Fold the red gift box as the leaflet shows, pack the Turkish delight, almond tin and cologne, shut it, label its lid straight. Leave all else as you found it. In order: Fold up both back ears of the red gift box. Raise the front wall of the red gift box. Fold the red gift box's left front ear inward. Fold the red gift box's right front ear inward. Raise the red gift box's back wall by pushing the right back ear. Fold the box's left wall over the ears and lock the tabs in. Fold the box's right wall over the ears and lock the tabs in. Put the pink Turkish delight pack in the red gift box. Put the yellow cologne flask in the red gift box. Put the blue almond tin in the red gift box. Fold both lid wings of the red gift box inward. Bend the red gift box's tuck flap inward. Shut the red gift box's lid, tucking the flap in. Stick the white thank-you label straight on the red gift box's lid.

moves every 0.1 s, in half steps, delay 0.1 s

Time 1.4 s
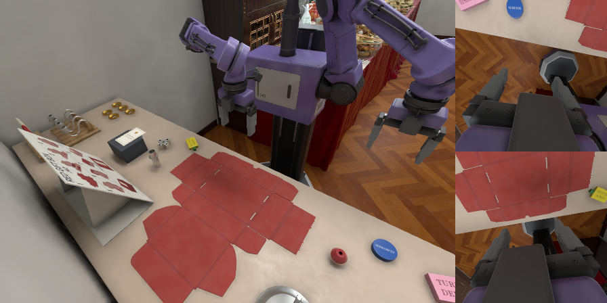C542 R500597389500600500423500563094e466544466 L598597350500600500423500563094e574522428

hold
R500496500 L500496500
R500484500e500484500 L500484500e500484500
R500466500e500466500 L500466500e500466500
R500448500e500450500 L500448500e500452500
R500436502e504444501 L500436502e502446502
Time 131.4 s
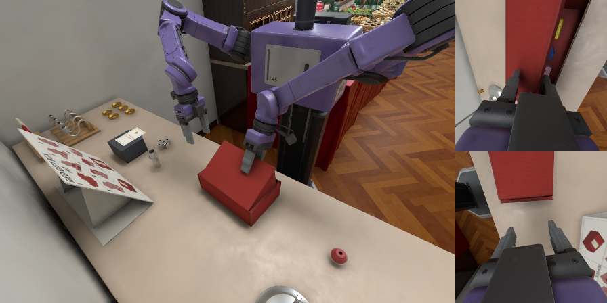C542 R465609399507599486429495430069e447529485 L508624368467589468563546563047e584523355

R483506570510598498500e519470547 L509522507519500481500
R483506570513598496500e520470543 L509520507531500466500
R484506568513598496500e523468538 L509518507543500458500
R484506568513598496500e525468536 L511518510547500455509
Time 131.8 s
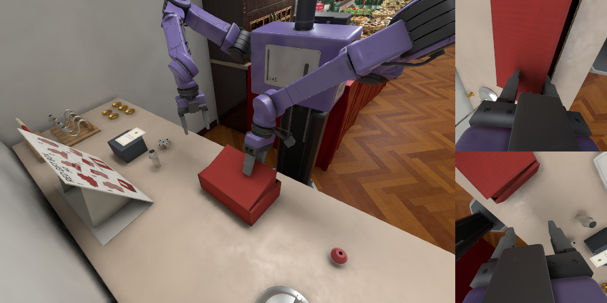C542 R462610411501599490402500481069e450523494 L509627369481596480568527568050e584527353

R484506568513598496500e529468535 L514522514543500460500
R484506568513598496500e531466533 L516524517533500469516
R484504568513598496500e534466527 L514520516519500481500
R488502565512590498500e533466523 L510520512510500489503
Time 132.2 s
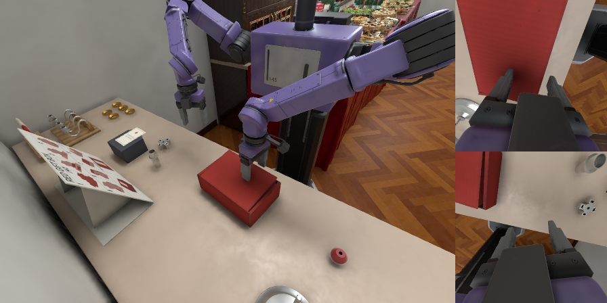C542 R459611423500600496408501539069e455518500 L512630371500600500570500571072e582533350

R493502545508564499500 L505518507
L503518505
hold
hold
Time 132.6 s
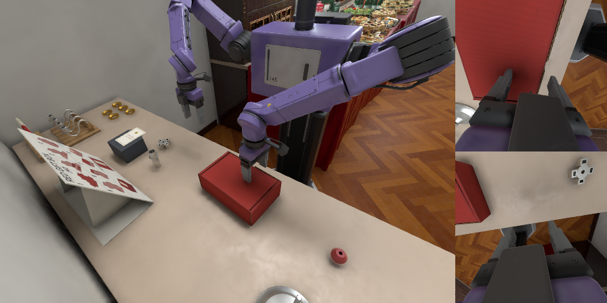C542 R458611429500600500422500563069e459515502 L512633372501600501570498571075e580535350

hold
R498500500
hold
R496500499
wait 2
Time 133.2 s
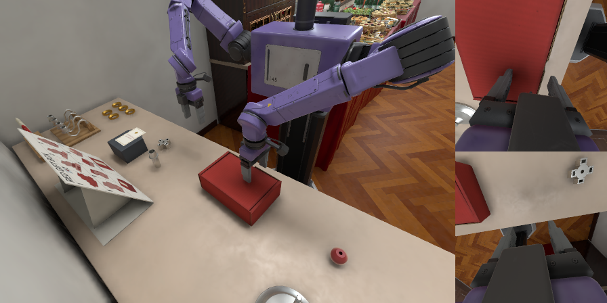C542 R458611429500600500422500563069e458515502 L512633372501600501570499571076e580535350

hold
L502482500
L502458500
L500436500
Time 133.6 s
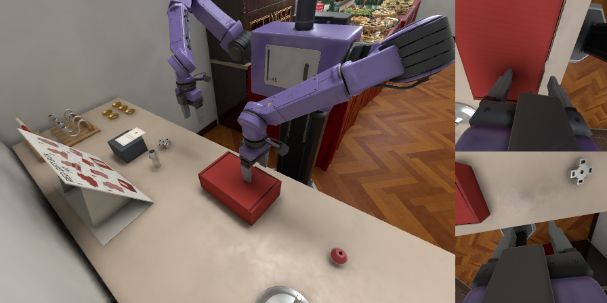C542 R457611429500600500422500563069e458515502 L512630372502600501570498571075e581533350

L500432502e521474505
L500450502
L500474500
hold
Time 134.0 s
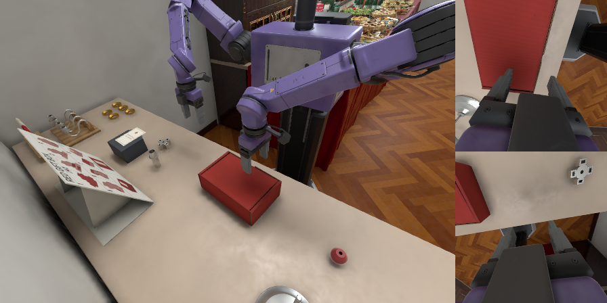C542 R458611429500600500422500563069e458515502 L513621372502600502570497571075e584530351

hold
hold
hold
B496500500
B484500500
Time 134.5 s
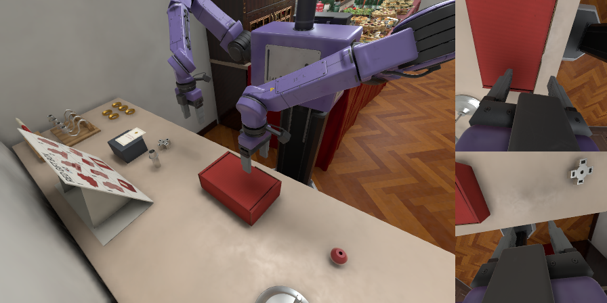C542 R458611429500600500422500563069e459515502 L512621372502600502570497571075e585530351

R502500502 B468500500
B455500500
B450500500
B453500500
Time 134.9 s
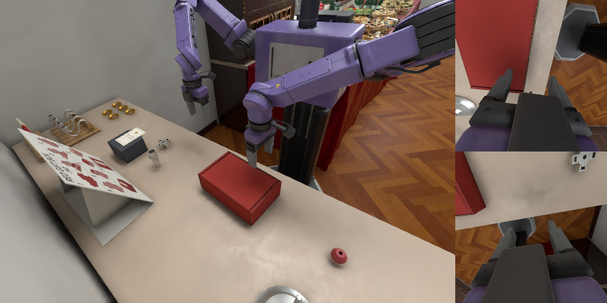C542 R467611440500600500422500563069e469515515 L521621383502600502570497571075e595530365

B463500500
B479500500
hold
hold
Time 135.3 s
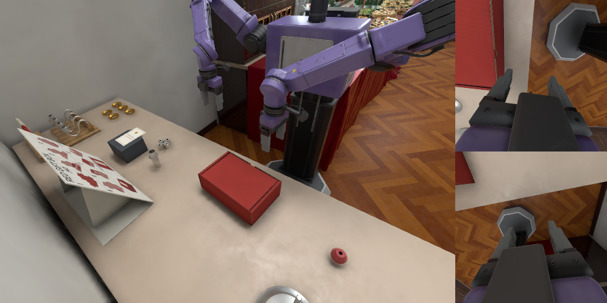C542 R476611451499600499422500563069e476515524 L531620395502600502570498571075e602530373

hold
hold
hold
hold
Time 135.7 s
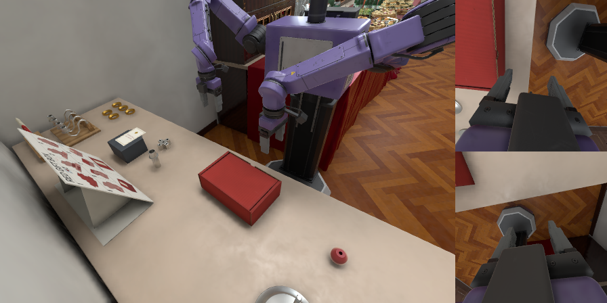C542 R475611450500600500422500563069e476515523 L530621393502600502570497571075e602530372

hold
hold
R463506504498482512465 L497494469500472500469
R423512513498462526500 L493488438498444500500
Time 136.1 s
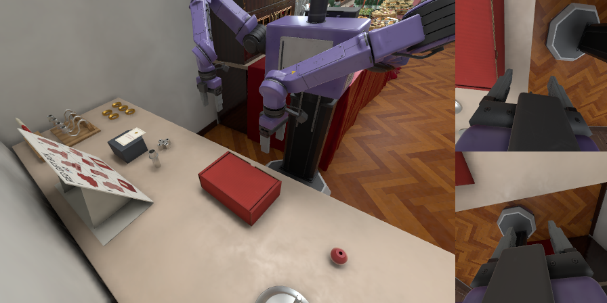C542 R475611450500600500422500563069e476515524 L530621393502600502570497571073e602529373

R378520518496440540500e480536537 L490482409498420500500
R349524520496426550500e473554557 L485482399498412500500
R331526519496416556500e472574575 L486482395498408500500e504494503
R329526518495414558500e481572574 L485480397498408500500
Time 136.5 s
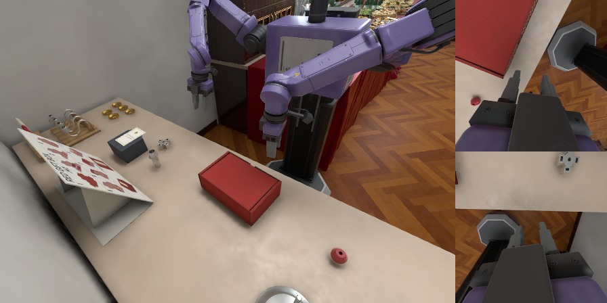C542 R454615453478597493407481532034e472523532 L528618378501600502531498595044e603527374

R339524518496416556500e502520537 L489480401498412500500
R350520516496422554500e513484508 L490480405498416500500
R350518516496422554500e509484495 L490482405498418500500
R346518513494418556500e493524517 L489484401498414502500
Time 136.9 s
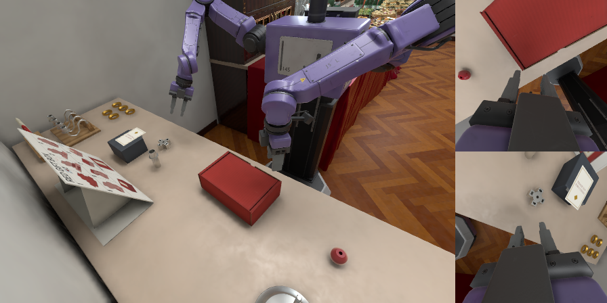C542 R426619455456586474413452489034e472526537 L526615361501600502479498598044e601527374

R342524512495414558500e478562527 L486484403496416501500
R345530511495414558500e464584521 L487484411496422499500
R368542500497432546500 L490486436498442500500
R403550485498460528500 L496492463
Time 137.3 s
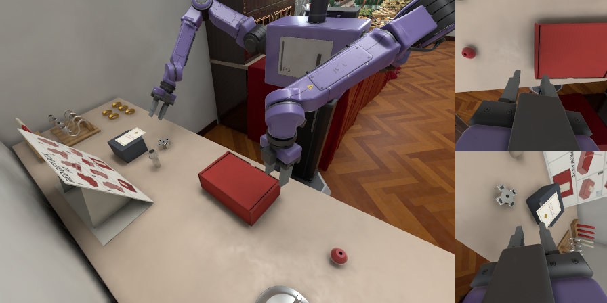C542 R400623457450569447448428455034e467536538 L524612345500600501435500576044e596529375

R442544479 L500498486500488500500
R474526484
hold
R498500500
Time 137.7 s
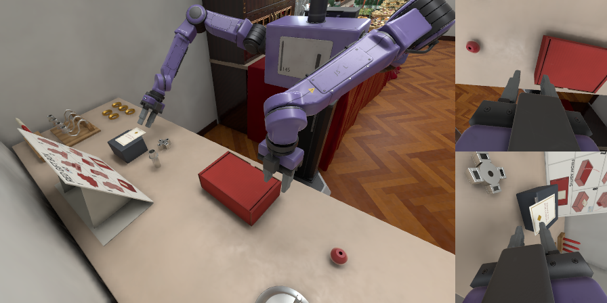C542 R390630454452565441459424450034e463544535 L524612342500600501428500570044e596529375

hold
hold
hold
hold
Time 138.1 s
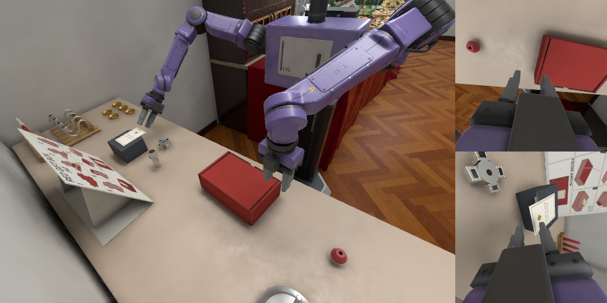C542 R390630454451564441459423450034e463544535 L524611342500600500429500570044e596529375

R502498500 L500500500
hold
hold
R503500496500498502500
